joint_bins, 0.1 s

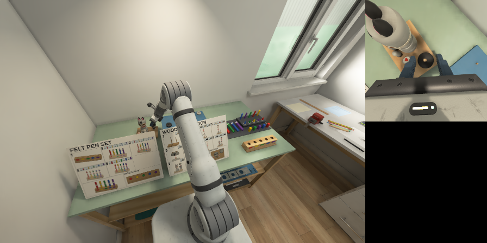R joints -4 49 87 45 30 -82, 744 130 92, 33 38 -87, 76 -65 0, 47. Torso joints 538. Base. Camera 4 125 755, 70 -23 -68, -31 -95 0

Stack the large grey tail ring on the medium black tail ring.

131 122 128 121 131 138 108 128 128 128 128
